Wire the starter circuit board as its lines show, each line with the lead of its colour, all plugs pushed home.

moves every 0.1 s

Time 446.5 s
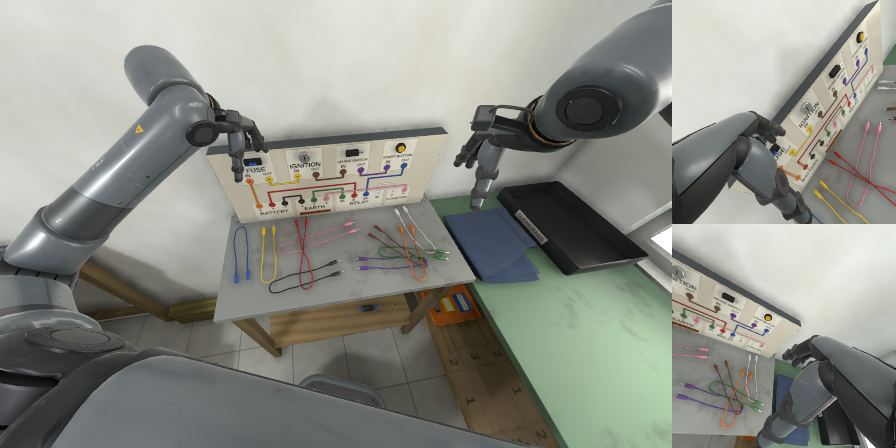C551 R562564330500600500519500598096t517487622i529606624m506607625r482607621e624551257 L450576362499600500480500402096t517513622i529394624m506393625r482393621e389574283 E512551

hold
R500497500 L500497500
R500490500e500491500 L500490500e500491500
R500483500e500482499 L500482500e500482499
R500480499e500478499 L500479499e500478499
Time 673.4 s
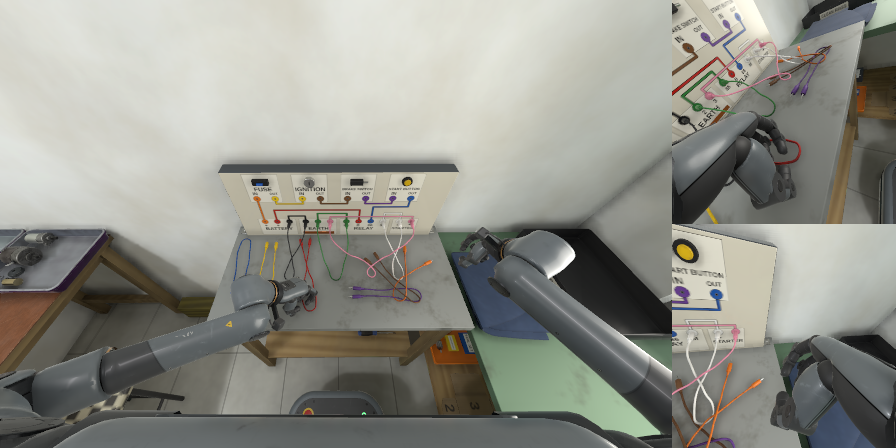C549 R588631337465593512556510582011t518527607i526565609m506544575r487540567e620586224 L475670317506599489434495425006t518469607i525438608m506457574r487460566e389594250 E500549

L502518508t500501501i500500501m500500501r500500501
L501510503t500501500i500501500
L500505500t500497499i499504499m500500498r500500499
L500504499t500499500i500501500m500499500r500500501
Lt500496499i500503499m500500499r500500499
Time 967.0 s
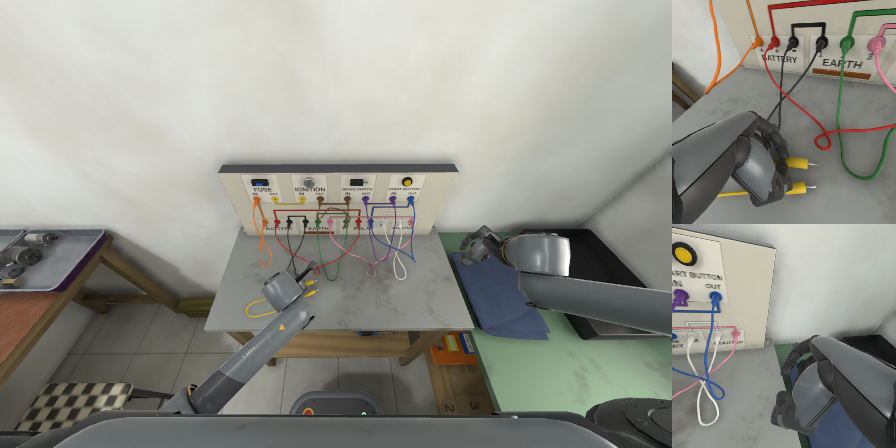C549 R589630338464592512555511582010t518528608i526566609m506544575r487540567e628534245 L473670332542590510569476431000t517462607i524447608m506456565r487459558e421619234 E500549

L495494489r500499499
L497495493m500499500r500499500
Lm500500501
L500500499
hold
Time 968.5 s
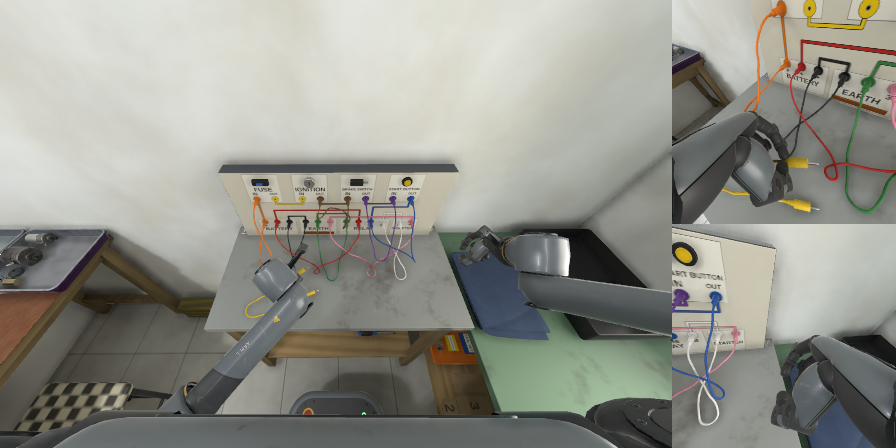C549 R589630338464592512555511582010t518528608i526566609m506544575r487540567e628534245 L468653336540589522582476448000t516463607i524447609m506455565r486457557e424620234 E500549

L485469528503473499500m500500501r500501501e524506524
L484470528503473499500m500500502r500501502e526504528
L485470528503473499500e518500535
L485470529503472499500m500501502r500500502e512496541
L484470529504472500500m500501502e516493541
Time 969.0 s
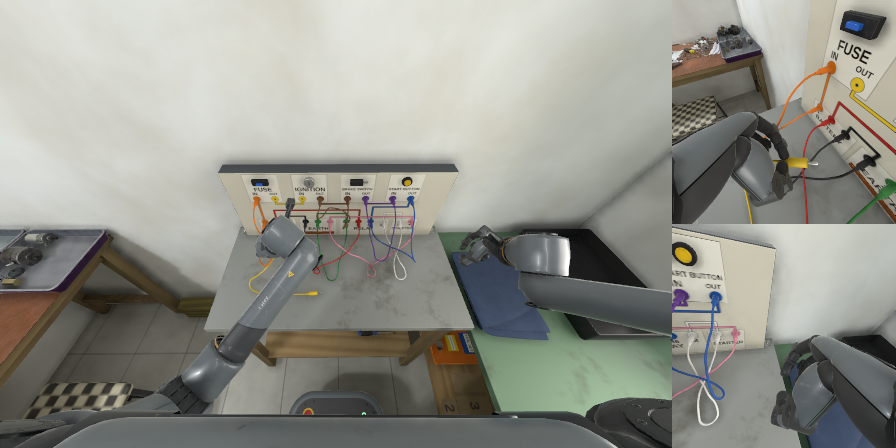C549 R589630338464592512555511582010t518528608i526566609m506544575r487540567e628534245 L459636353524586545597475495000t516463607i524447609m506456567r487458560e434621252 E500549

L484471529504473500500r500500502e522491540
L485473531503473501500m500500502e523488542
L487478532503475501500e520484542
L491492530503482501500
L494508526502490501500
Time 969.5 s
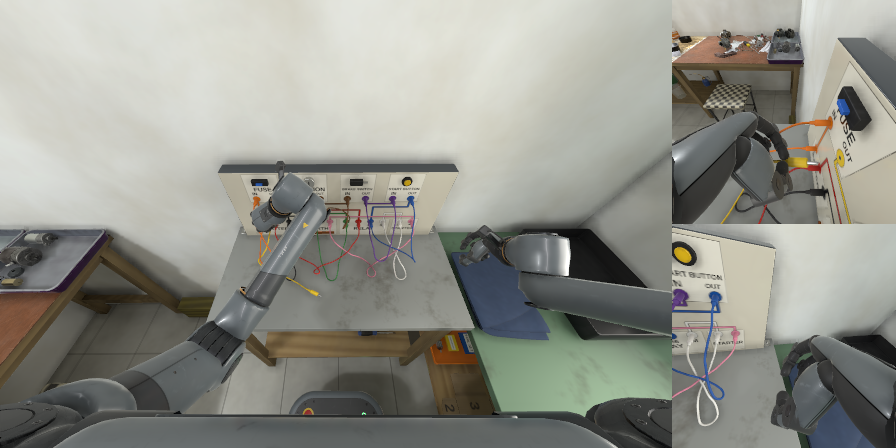C549 R589630338464592512555511582010t518528608i526566609m506544575r487540567e627534245 L451627370501583556590475535000t516463607i524447609m506456569r487458561e445614272 E500549

L496514519501495500500
L498512512
L500506506
L500502501
Lm500500499r500500499
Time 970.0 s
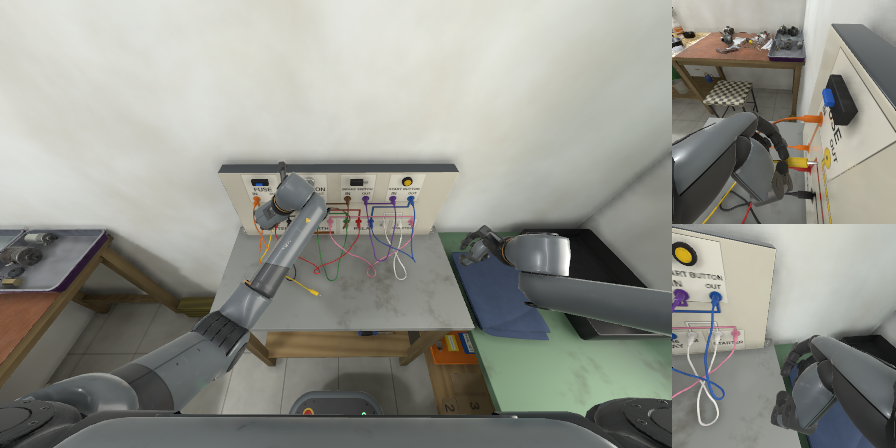C549 R589630338464592512555511582010t518528608i526566609m506544575r487540567e628534245 L450631374500583556589475537000t516463607i524447609m506456569r487458561e447612276 E500549

Lm500500498r500500498
L500500500m500500497
L500499502499497499500r500500498
L499499505498495497500
L500499505498496497500
L500499503498497498500
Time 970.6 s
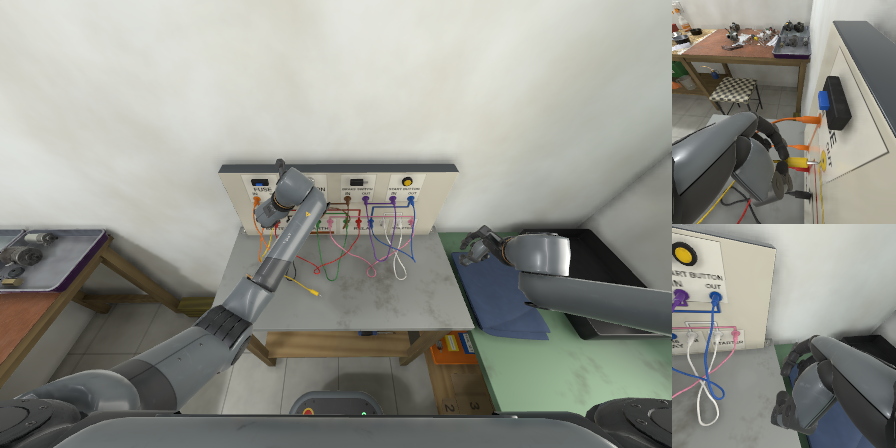C549 R589630338464592512555511582010t518528608i526566609m506544575r487540567e628534245 L450631376500584555587473542000t516463607i524447609m506456566r487458559e448610279 E500549

L499498503
L499498503
L499498502
L500497501
L500495501501500500500
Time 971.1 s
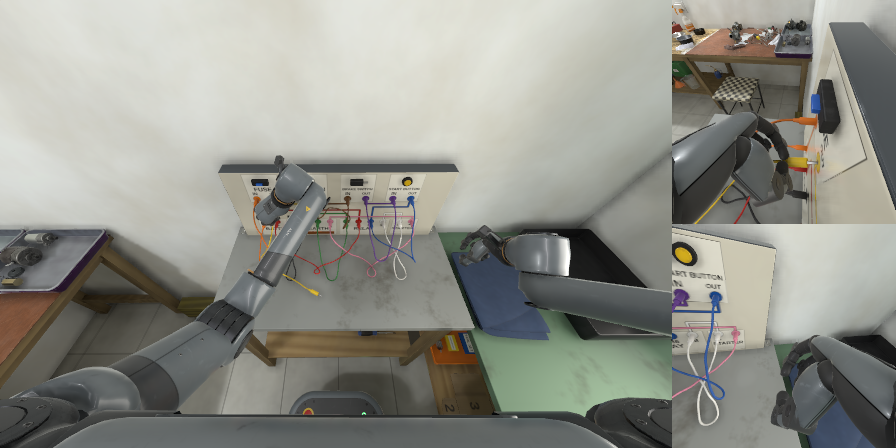C549 R589630338464592512555511582010t518528608i526566609m506544575r487540567e628534245 L450630377500584554586473543000t516463607i524447609m506456566r487458558e449609281 E500549

L500494501502500500500
L500493501503500500500
L500493501t502495498i500505498m500499499r500499499
L500493502502500500500
L500494503503500501500t502494497i499506496
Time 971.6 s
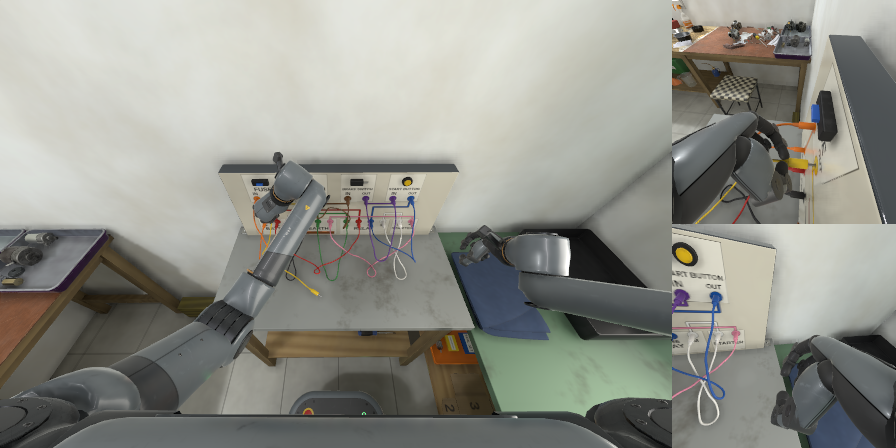C549 R589630338464592512555511582010t518528608i526566609m506544575r487540567e628534245 L450626378500582557586471543000t516463608i524447609m506455565r487458558e449609281 E500549

L500496503t503493497i500507496m500500499
Lt503492496
Li499508495
Lt503491496
Li499509495
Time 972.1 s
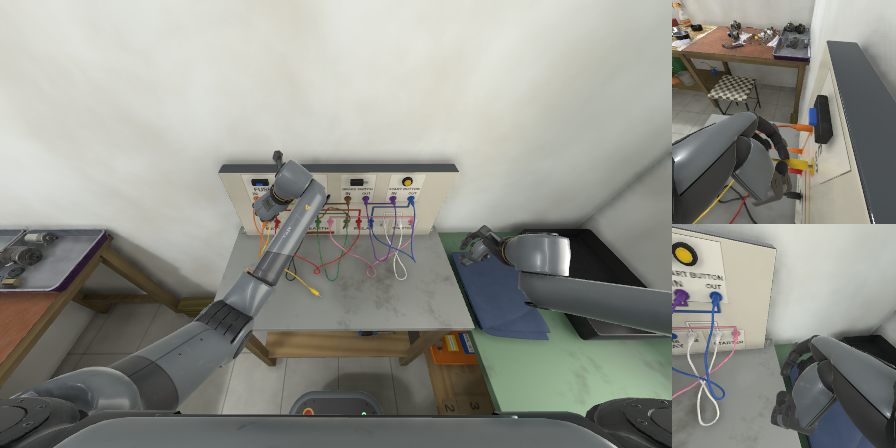C549 R589630338464592512555511582010t518528608i526566609m506544575r487540567e628534245 L450625378499581558586471542000t515462608i524447609m506455565r486457558e449609281 E500549

hold
Lt503491495m500500499r500500499
hold
hold
hold
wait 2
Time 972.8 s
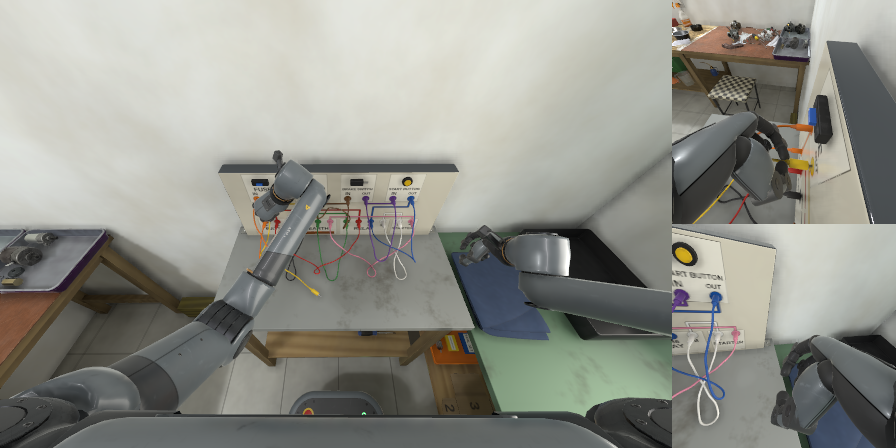C549 R589630338464592512555511582010t518528608i526566609m506544575r487540567e628534245 L450625378499581558586471542000t515462608i524447609m506455564r486457557e449609281 E500549

hold
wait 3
L502499504
L502499509
L502500514
L502500517
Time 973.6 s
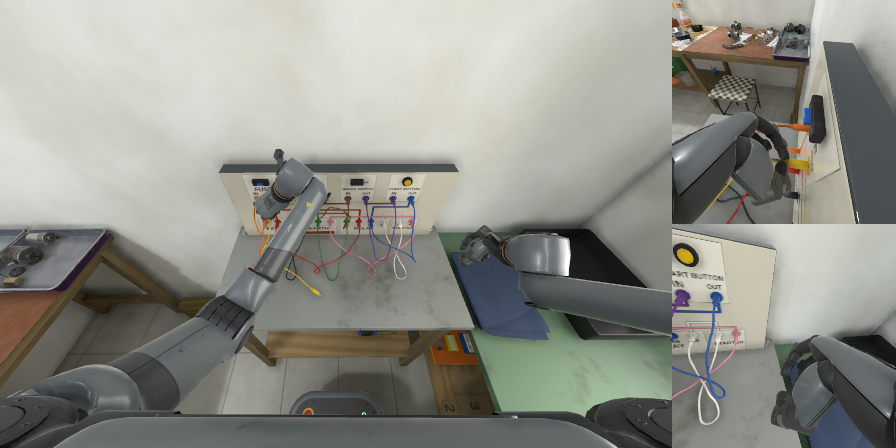C549 R589630339464592512555511583010t518528608i526566609m506544575r487540567e628534246 L450625381499582558586471543000t515462608i524447609m506455564r486457557e450608284 E500549

L502500517
L502500516
R501502502 L502500513
hold
L502500511
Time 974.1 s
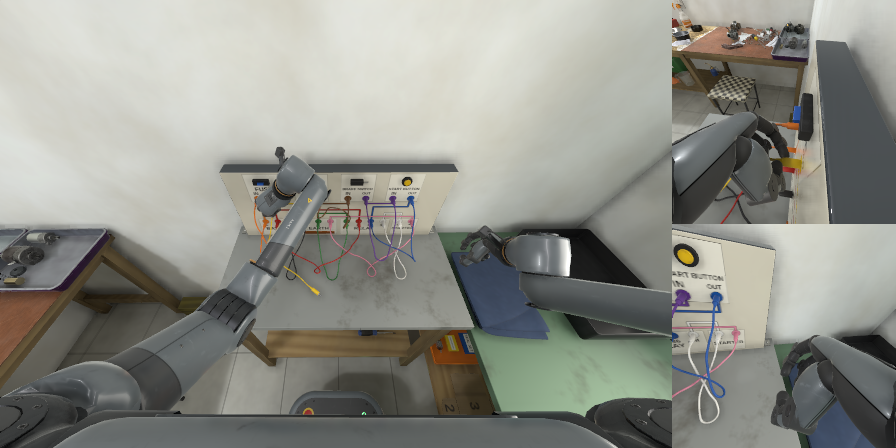C549 R589630339464592512555511583010t518528608i526566609m506544575r487540567e628534246 L450625384499582558586471543000t510459605i525445610m506455564r486457557e450606286 E500549

hold
L502500510t507494498i499512493
R500502504 L501500506t506499500i499507495m500500502r500501502
L501501502t504507502i500498498m500501507r500502506
L501501501t504513503i501491499r500501507
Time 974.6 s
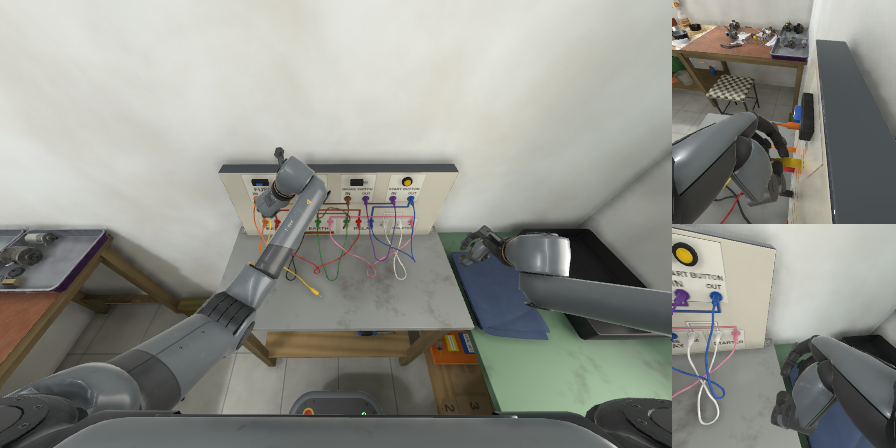C549 R589630338464592512555511582010t518528608i526566609m506544575r487540567e628534245 L450625382499581558586471542000t511460604i525443609m506456568r487459560e450607284 E500549

Lt504514503i501490500m500500506r500500507
Lt507513503i501491500m500500506r500501505
R499500501 L499501499t504505501i500497500r500501503
L498500498t502501500m500500504
L498500498t500499500i500501500
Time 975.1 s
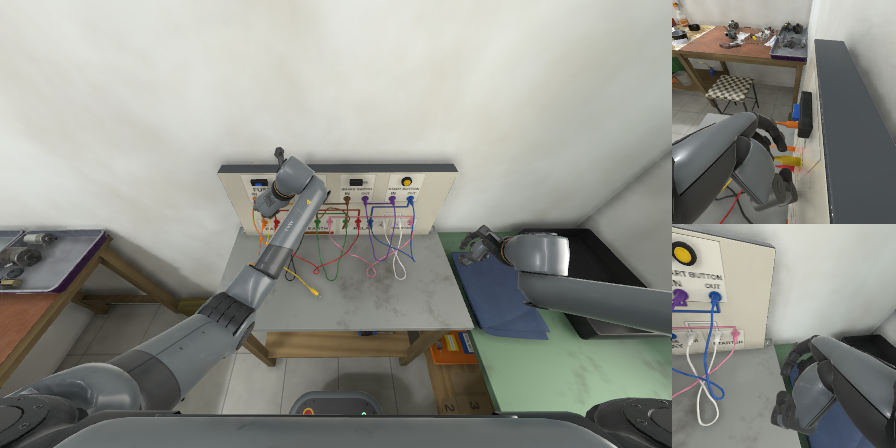C549 R588630338464592512555511582010t518528608i526566609m506544575r487540567e628535245 L450625382499581558586471542012t517473608i526434609m506457575r487460567e450607284 E500549

L499497497i500501500
L500493495m500499501e496500500
L501487492500501500500m500499500
L501484488500504500500m500500499
R501500499 L505488482499511500500
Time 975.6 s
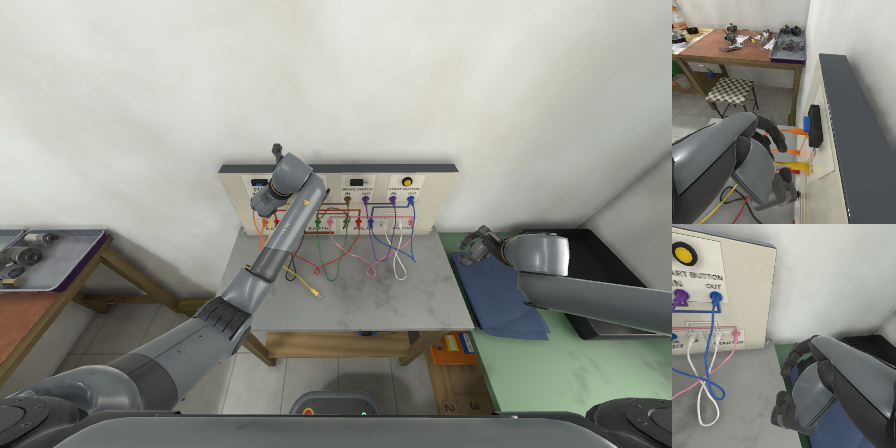C549 R588631338464592512555511583010t518528608i526566609m506544575r487540567e628535245 L451620377502581558588471538011t517473608i526435609m506456576r487460567e448608282 E500549

L508494477498519501500
R500499499 L509503476498525501500
L509511477498528501500e471515470
L509516479499529502500e467512471
L509518481499530502500e470510470
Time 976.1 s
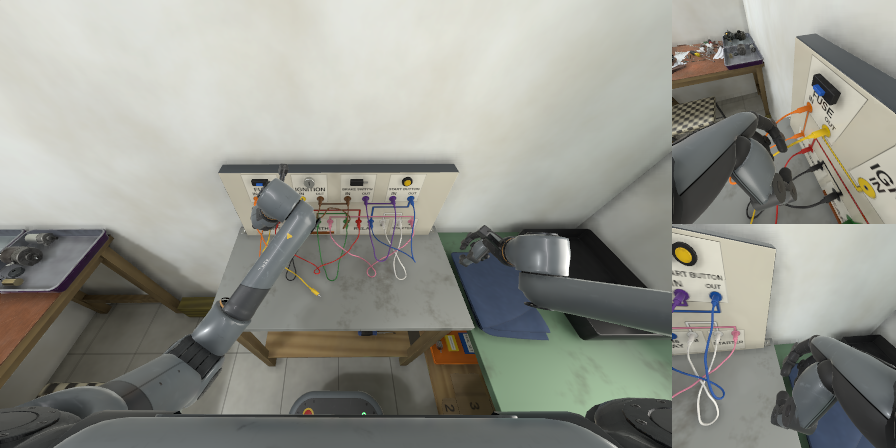C549 R589630338464592512555511582010t518528608i526566609m506544575r487540567e628534245 L457624365526584548596475491011t517473608i526435609m506456575r487460567e436616267 E500549

L510519481499530502500e473507470
L511518481499529502500e474503472
L511518481499529502500e474500474
L511518481499530502500
L510518482500529502500
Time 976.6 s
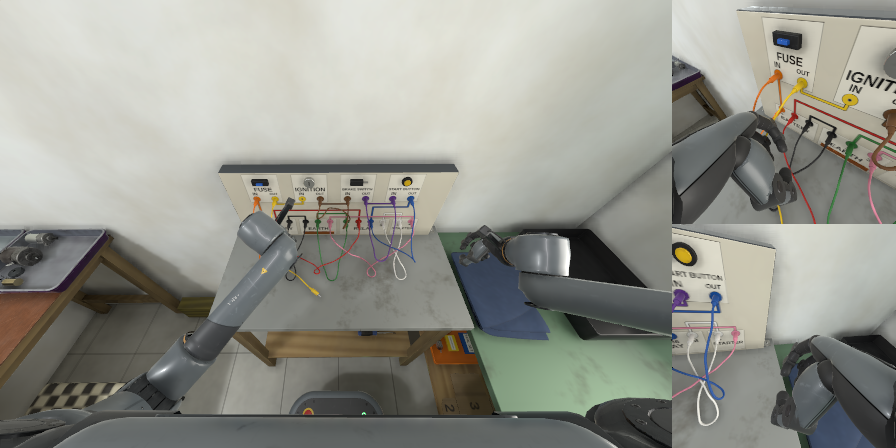C549 R589630338464592512555511582010t518528608i526566609m506544575r487540567e628534245 L464635354544586525577478440011t517473608i526435609m506456575r487460567e422618252 E500549

L510518482500529502500
L510518481500530502500
L511518481500530501500e473489488
L511518482501529501500e474487492
L511518482501529502500
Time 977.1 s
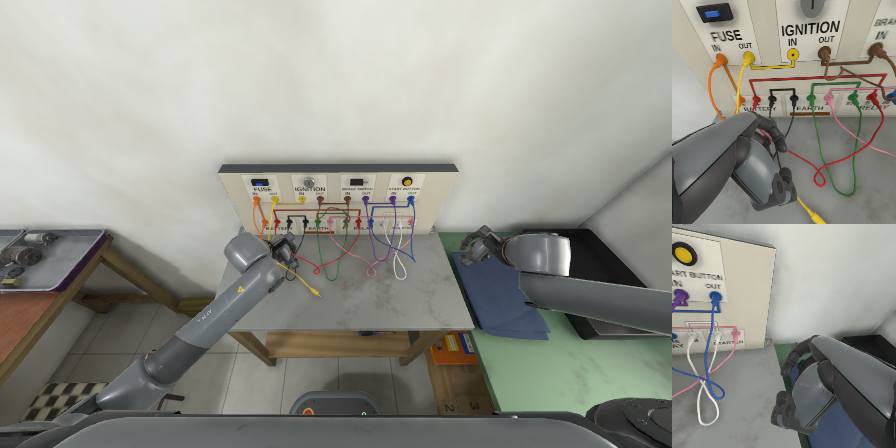C549 R589630338464592512555511582010t518528608i526566609m506544575r487540567e628534245 L470645342547588499533481408011t517473608i526435609m506456575r487460567e408613244 E500549

L511518482501529502500
L511519482502529502500
L512520482502529501500
L512521483501529501500
L509523486501525501500
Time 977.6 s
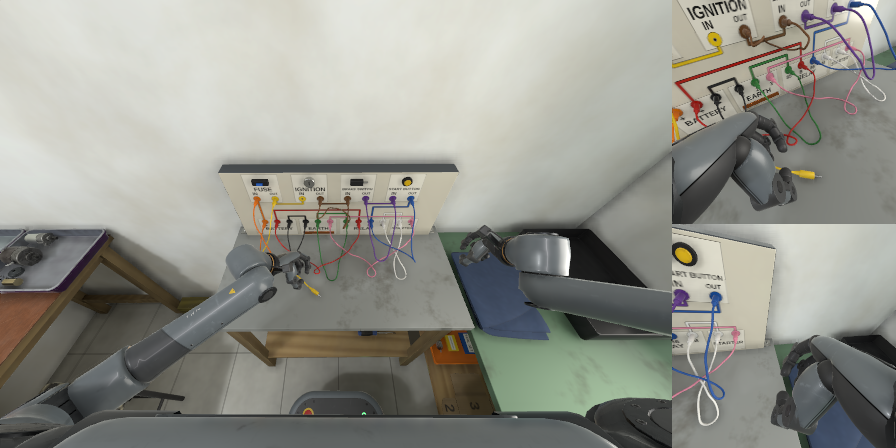C549 R589630338464592512555511582010t518528608i526566609m506544575r487540567e628534245 L476657332537590477480484403011t517473608i526435609m506456575r487460567e398605246 E500549

L507524489501519501500
L505521493501511500500
L502517497501505500500
L500509499
hold
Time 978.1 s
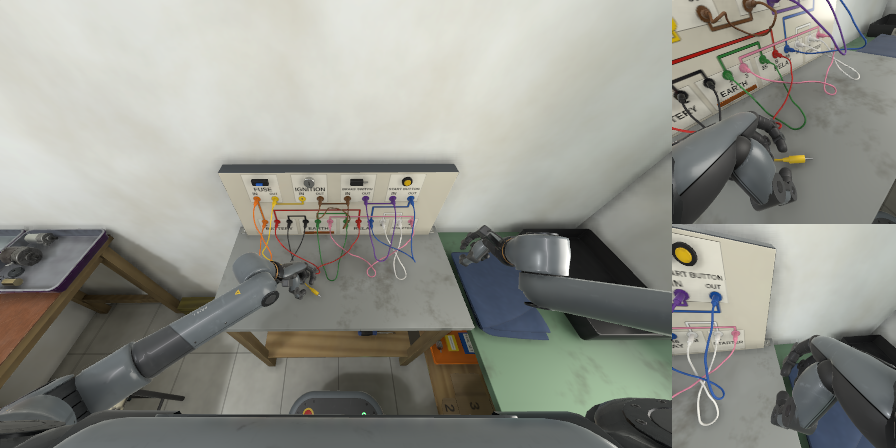C549 R589630338464592512555511582010t518528608i526566609m506544575r487540567e628534245 L478666329533591473466485407011t517473608i526435609m506456575r487460567e398604249 E500549

L500500500
hold
Lt500498500i500503500
L502503502t500499499i500501499
L503507504500501500500t501496498i500504498m500500498r500500498
L504515507t500497500i500502500m500500499r500499500
L504520507t500498500i500502500r500500499
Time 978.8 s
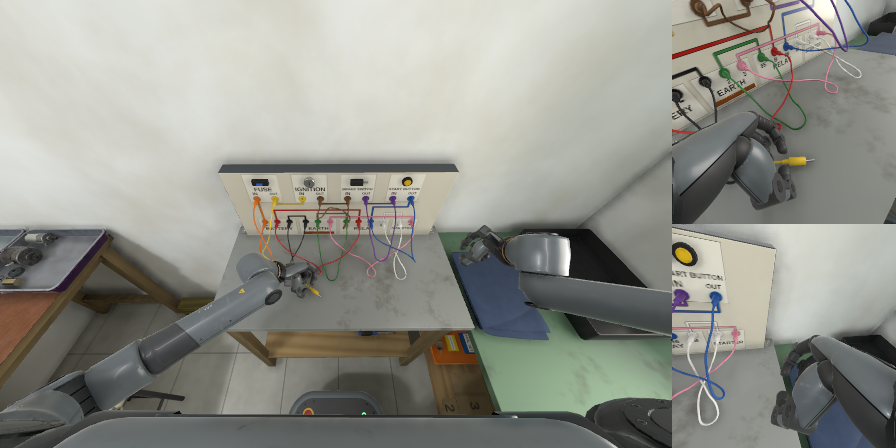C549 R589630338464592512555511582010t518528608i526566609m506544575r487540567e628534245 L479669331533591473465485408006t518470607i525438608m506456574r487460566e400606251 E500549

L503516505t500496499i499505499m500500497r500500498
L501509502t500501500i500499500m500500501r500500501
L500506500t500499500i500502500m500500501r500500501
L500505499t500501501i500498501m500500502r500500502
hold
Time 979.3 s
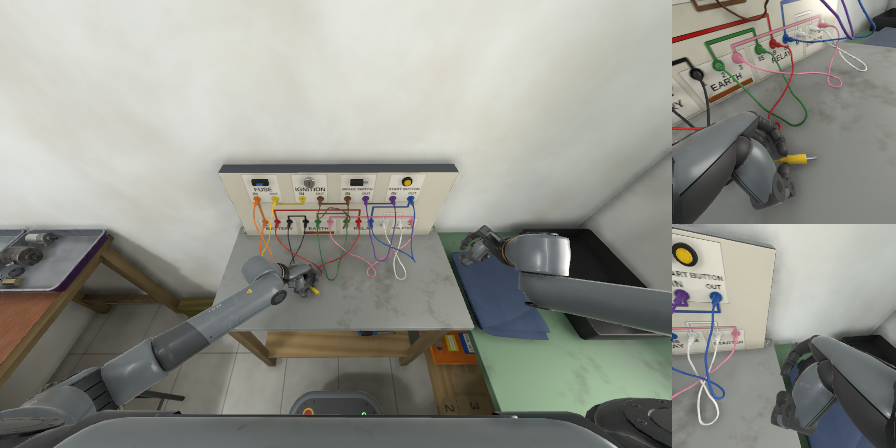C549 R589630338464592512555511583010t518528608i526566609m506544575r487540567e628534245 L480674333533591474465486407004t518468607i525441607m506456574r487460565e403607253 E500549

Lt500497499i500502500m500500499r500499500
Lt501494498i500505499m500500497r500500497
Li500504499
Lt500498500i500502500m500500497r500500497
Lt499502502i500498502m500500497r500500497
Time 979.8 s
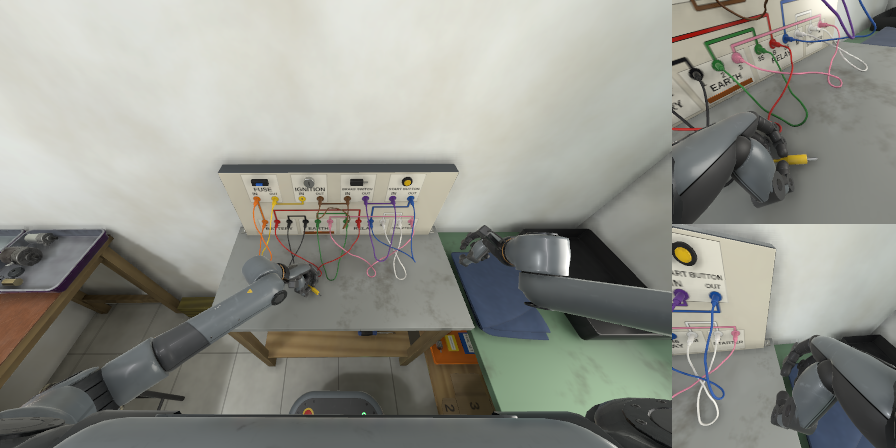C549 R589630338464592512555511582010t518528608i526566609m506544575r487540567e627534245 L480674332533591474465486407000t518464606i525444606m506456571r487460563e403607252 E500549

Lm500500497r500499498
Lt500499500i500501500m500500499r500499500
Lt500495499i500504499m500500498r500499499
L499503498t500493498i499506498m500500497r500499498
L499503498
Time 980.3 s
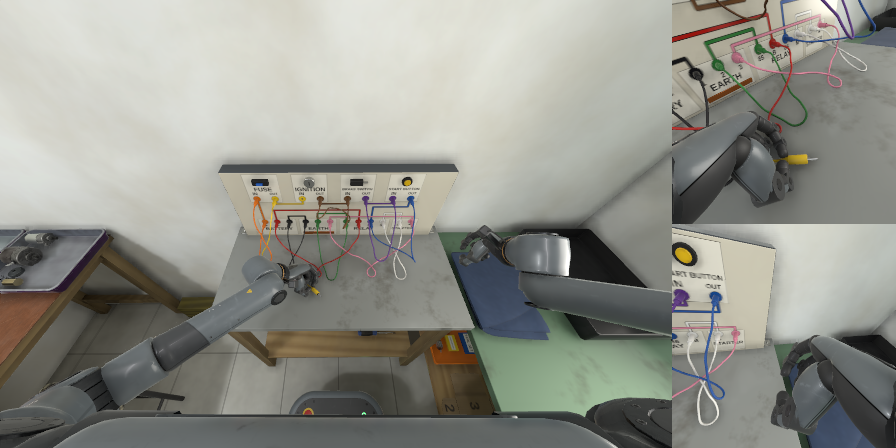C549 R589630338464592512555511582010t518528608i526566609m506544575r487540567e628534245 L480674332533591474465486407000t518463606i525445607m506456568r487459560e403607252 E500549

Lt501493498i500506498m500500497r500499498
Lr500499498
Lm500499498r500499498
Li500506497
hold
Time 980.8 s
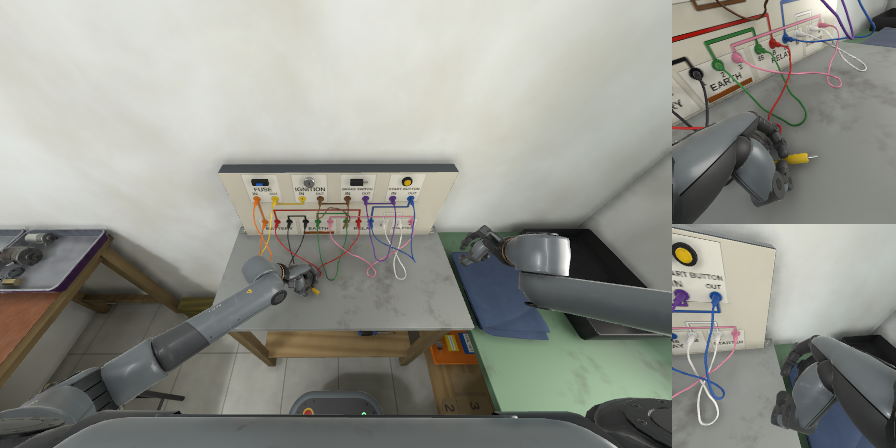C549 R589630338464592512555511582010t518528608i526566609m506544575r487540567e628534245 L480674332533591474465486407000t518462606i525446607m506455564r486457557e402607252 E500549

hold
Lt501495498i500505498
Lt500498500i500502500m500500501r500500501
L499500499i500501500m500501503r500501502
L499495499
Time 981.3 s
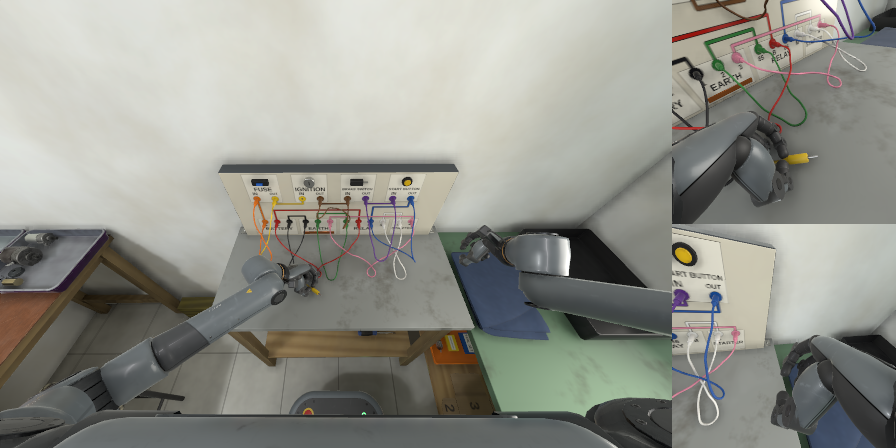C549 R589630338464592512555511582010t518528608i526566609m506544575r487540567e628534245 L480674332533591473465485407000t518462606i525446608m506455565r487458558e402607252 E500549

L500487499t501496499i500503499m500501503r500501502
L500480500499498500500i500504498m500500501
L497475503498491500500i500503499m500499499r500500499
L495470507497484501500m500499498
L493472508496477501500i500503499m500500498r500499498
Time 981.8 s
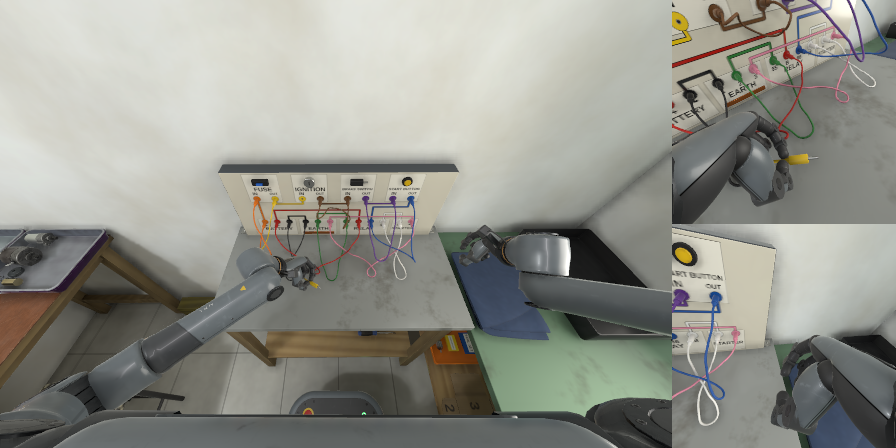C549 R589630338464592512555511582010t518528608i526566609m506544575r487540567e628534245 L479662333536590475478483404000t517462607i525446608m506455566r487458558e401607250 E500549

L492477509495473500500t501495498i500504498m500500498
L491479510494470500500t501494497i500505497r500499499
L491482510494470500500t501493497i500506497m500499498e514510496
L491484509494471499500t501492496i499507496
L491486509494471498500t502491496r500500499
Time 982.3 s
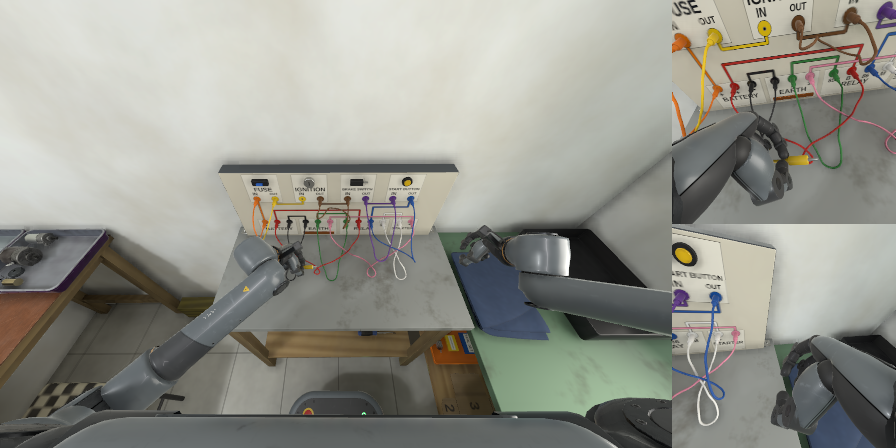C549 R589630338464592512555511582010t518528608i526566609m506544575r487540567e628534245 L474651339547588489531472409000t517461607i525446608m506455564r486457557e408612246 E500549

L492486509495471498500i499508496
L493486510495471498500
L496485512495470497500t502494497i500506497
L497485513496471496500t502496498i500504498m500501502r500500501
L498486513496471496500m500501503r500501503e524506515
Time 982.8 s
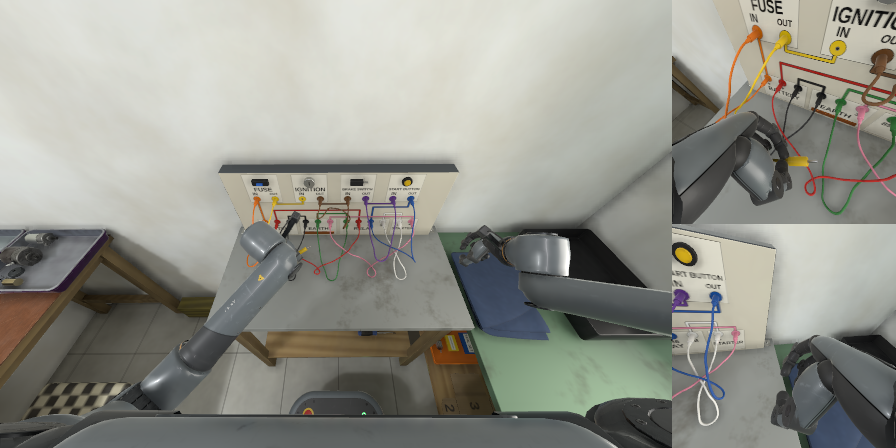C549 R589630338464592512555511582010t518528608i526566609m506544575r487540567e628534245 L471642346553584510572462442000t516461607i525447609m506455564r486457556e422618249 E500549

L499486513496471496500i500503498m500501504r500501504
L500485515497471496500
R500500500 L501485515498471496500e527500520
L503486516498470495500m500500502r500501501e516495525
L504487518499470495500e508490531
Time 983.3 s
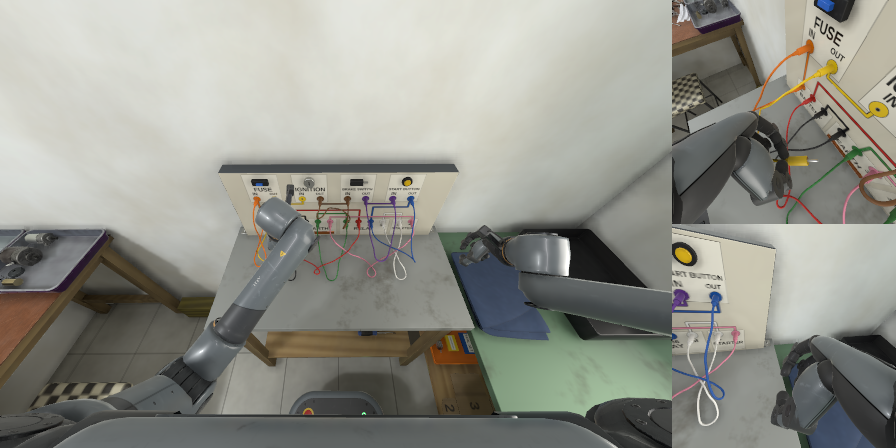C549 R589630338464592512555511582010t518528608i526566609m506544575r487540567e627534245 L470634355547581535588452492000t517461607i525446609m506456568r487458560e434619261 E500549

L505488521499471495500e515490530
L506488524500471495500e526491527
L507492526500475495500
L508497526501480496500
L507502523501488498500
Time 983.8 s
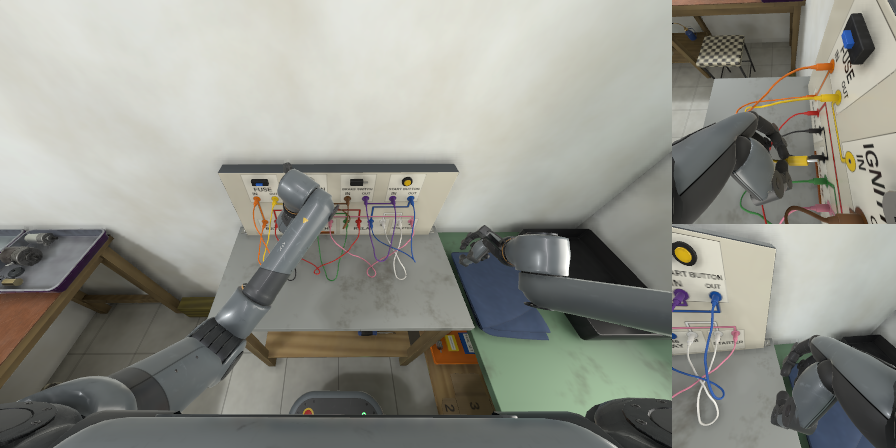C549 R589630338464592512555511582010t518528608i526566609m506544575r487540567e627534245 L473629369532577555576445533000t517461607i525446609m506456569r487459561e446613275 E500549

L505505518500495500500
L502504510500499500500
Lr500500501
Lr500499500
Lm500500498r500499499
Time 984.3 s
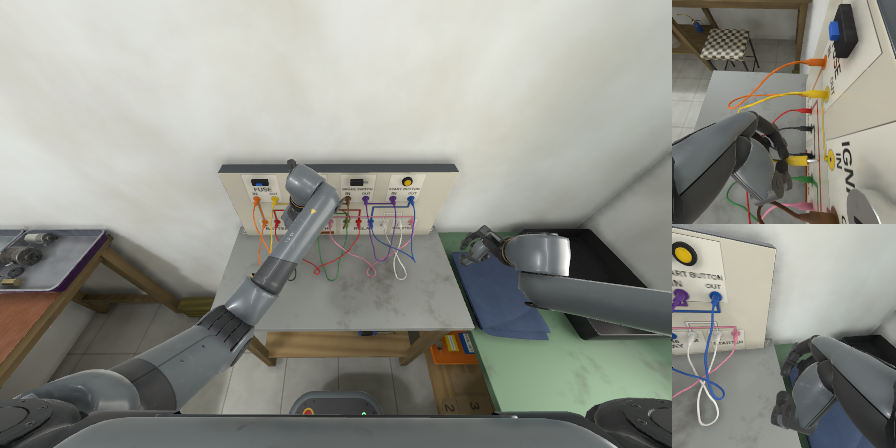C549 R589630338464592512555511582010t518528608i526566609m506544575r487540567e628534245 L475631374530577557575444537000t517461607i525446609m506456569r487459561e449611279 E500549

L500500500r500499498
L500500504498499499500m500500497r500500498
L500499507495498498500
L501499507495498498500
L501499505496499499500
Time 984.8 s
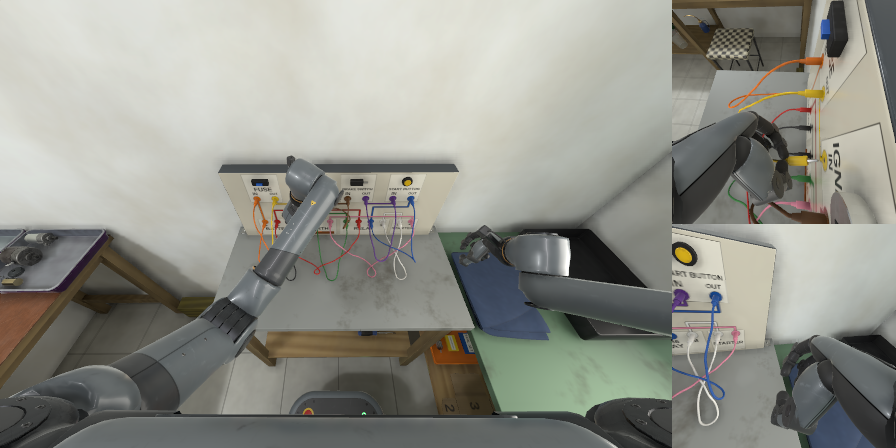C549 R589630338464592512555511582010t518528608i526566609m506544575r487540567e628534245 L475630376530579553573445541000t517461607i525446609m506456566r487458559e451608282 E500549

L500499503
L500498503
L499498502
L499497501
L498495501501499500500
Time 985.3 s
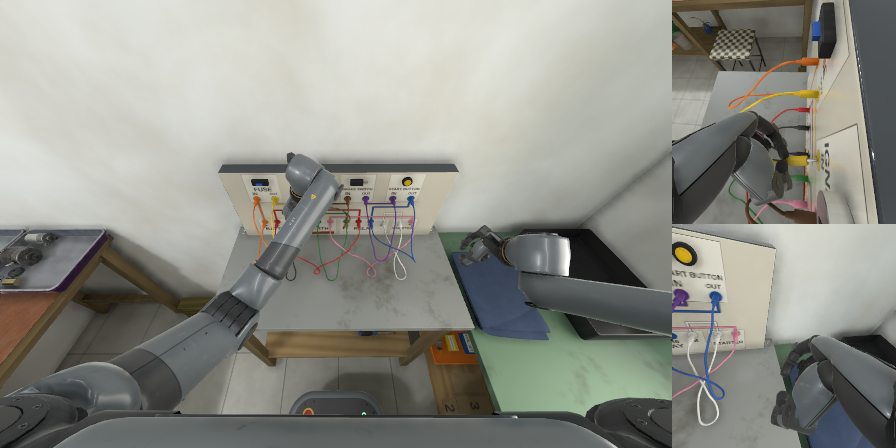C549 R589630338464592512555511582010t518528608i526566609m506544575r487540567e628534245 L475630377530580552572445542000t517461607i525446609m506456566r487458559e451606284 E500549

L497494501502499500500
L497494500502499500500
L498493501503499499500i500505498r500499499
L498493503t502495498m500499499
L497494504502499500500t502494497i500506497
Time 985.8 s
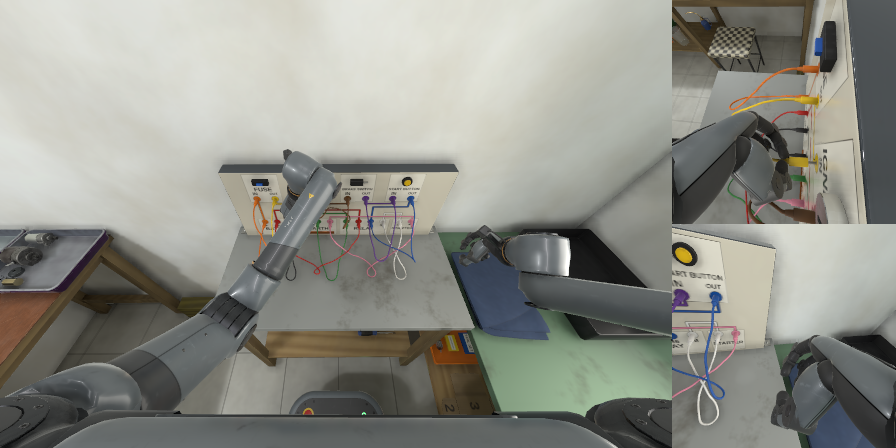C549 R589630338464592512555511582010t518528608i526566609m506544575r487540567e628534245 L473626378530578555571443542000t516462608i525446609m506456566r487458558e451607284 E500549

hold
Lt503493496i500507496
Li499508496
Lt503492496
Lt503491496r500500499
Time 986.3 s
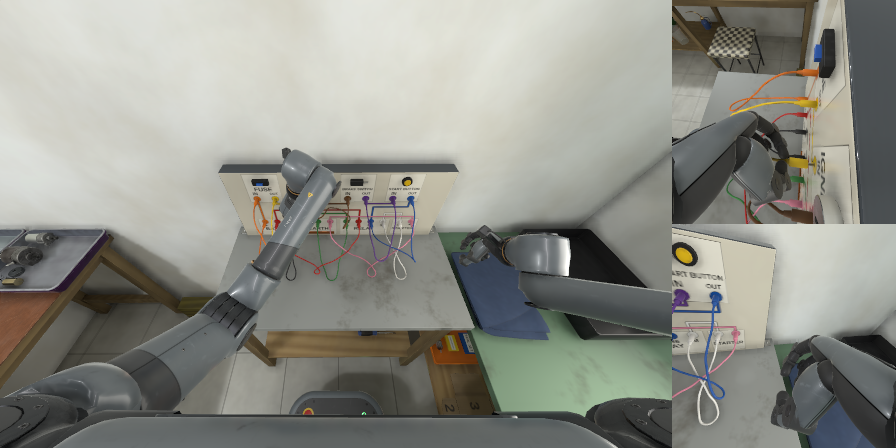C549 R589630338464592512555511582010t518528608i526566609m506544575r487540567e628534245 L473625378529577556571443542000t515461607i525446608m506455565r487457558e451607284 E500549

hold
hold
Lt503491495i499509495m500500499r500500499
L500499504
L501499507
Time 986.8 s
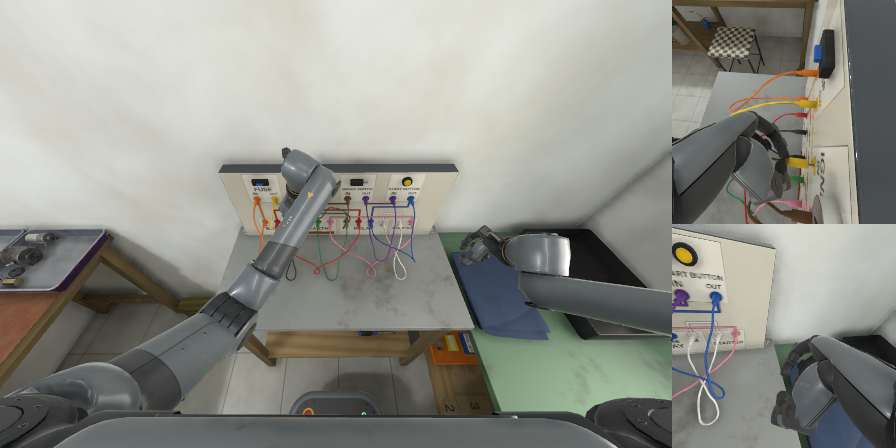C549 R589630338464592512555511582010t518528608i526566609m506544575r487540567e628534245 L473625378529577556571443542000t515461607i525446609m506455564r486457557e451607284 E500549

L502499512
L502500515e498491510
L502499518501501500500t504493496i499508496
L501500518t505495498i499507497r500500501
L501500517i499509496m500501501
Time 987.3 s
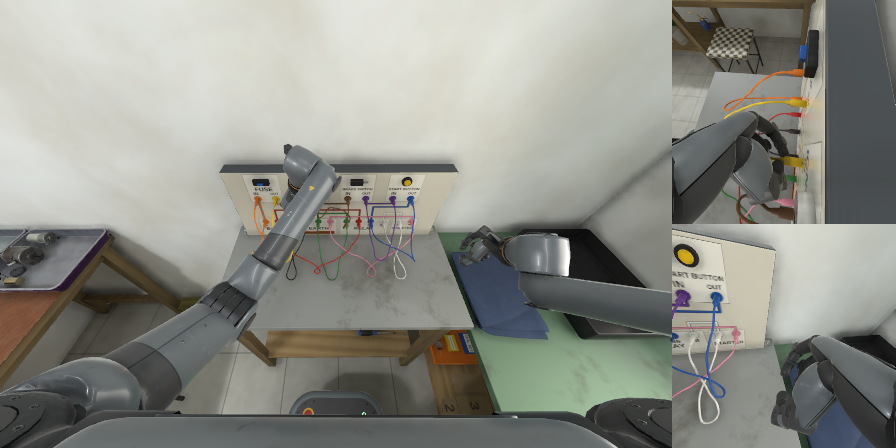C549 R589630339464592512555511583010t518528608i526566609m506544575r487540567e628535246 L473625384529578556571443542000t512458605i525443610m506455564r486458557e451604289 E500549

hold
Lt507496499i499511495r500500501
hold
Lt508495499i499512494m500499500
hold
L501500509t507495499r500500499
L501501505t506501500i500506496m500501502r500501502
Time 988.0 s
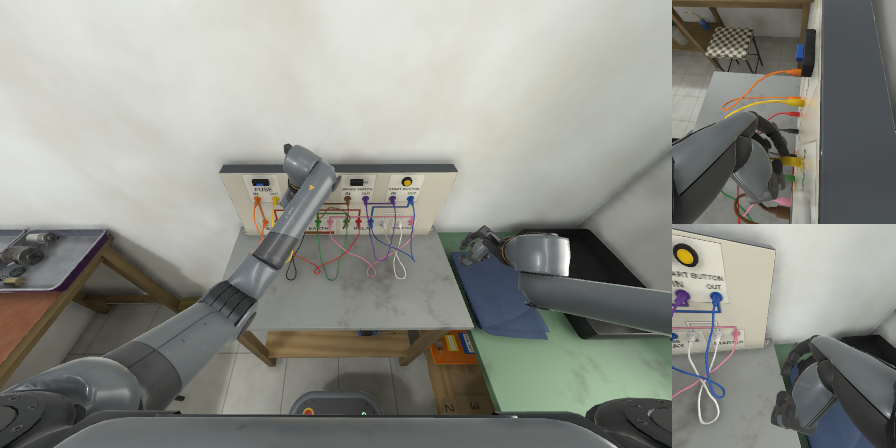C549 R589630339464592512555511583010t518528608i526566609m506544575r487540567e628535246 L473625384529577556571443541000t511457605i525443610m506455565r487458558e451603289 E500549

L501501502t506510503i500497498m500501507r500501505
L501501502t503514502i501492499m500501508
Lt504515503i501491500m500500507r500500506
Lt505511502i501493500m500500505r500501505
Lt503504501i500498500
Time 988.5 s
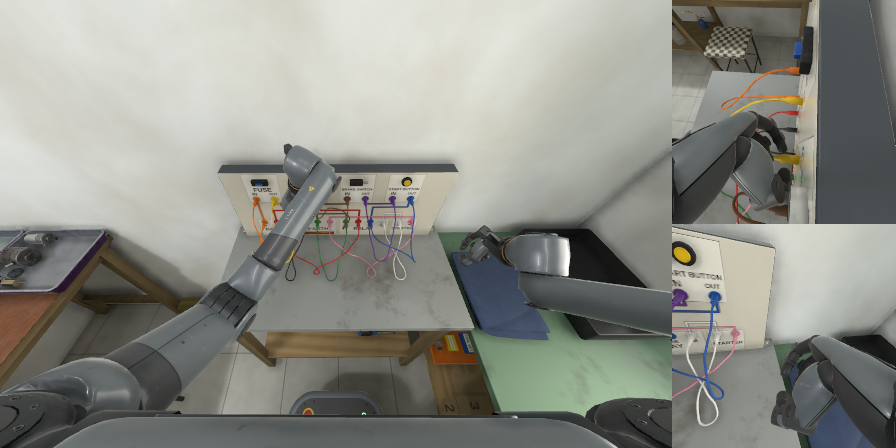C549 R589631338464592512555511582010t518528608i526566609m506544575r487540567e627534245 L473625383529577556571443541012t517473608i526434609m506457574r487459566e450604287 E500549

R499500500 L499500499t502500500m500500503
L498500498m500499502
L498499498500503501500
L498496497500506502500
L497491495499510503500
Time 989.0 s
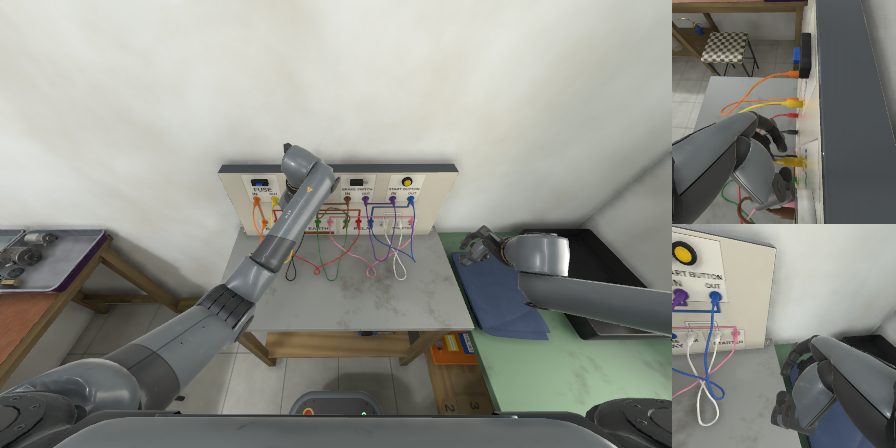C549 R589631338464592512555511582010t518528608i526566609m506544575r487540567e628535245 L472624381531578554575445537011t518473608i526434609m506456577r487460567e449604286 E500549

R500499499 L496488493499514505500m500500499
L493486490500519507500
L488486486500523507500e470503495
L479489480500527509500m500500499e456504490
L471495475500528509500e450505481
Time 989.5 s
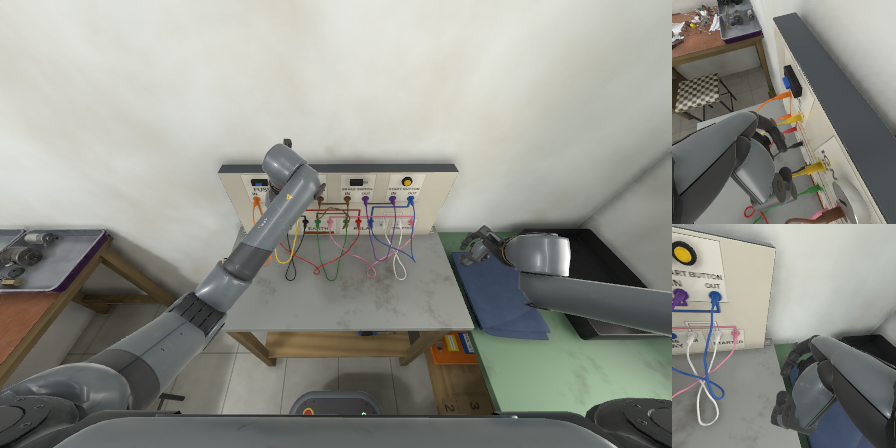C549 R589631338464592512555511582010t518528608i526566609m506544575r487540567e627534245 L465617373539584539591458501011t518472608i526434609m506456575r487460567e435606284 E500549

L464503471501527509500e449507470
L461509470502525508500e452507462
L460512469502523507500e453504456
L460512470502523507500
L460512470503523507500
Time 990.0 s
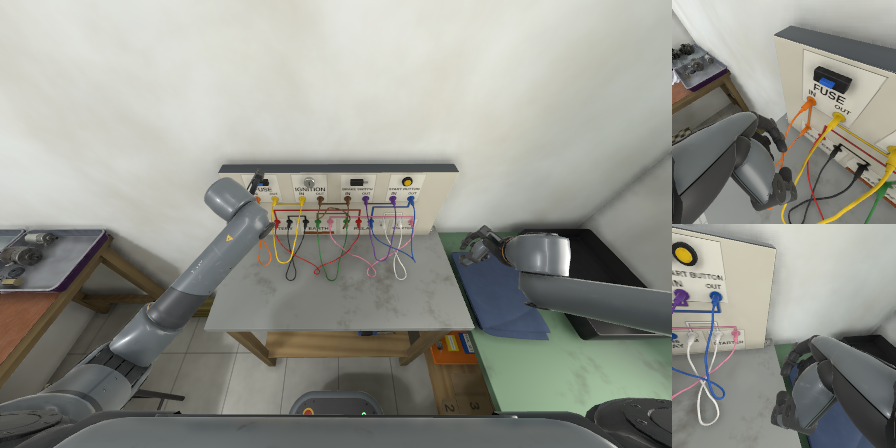C549 R589630338464592512555511583010t518528608i526566609m506544575r487540567e628534245 L444623356540589523586472457011t518472608i526434609m506456575r487460567e409608262 E500549

L460513470504523507500
L460513469504523506500e470489441
L461512470504521506500
L466510474505518505500
L473508480504516504500
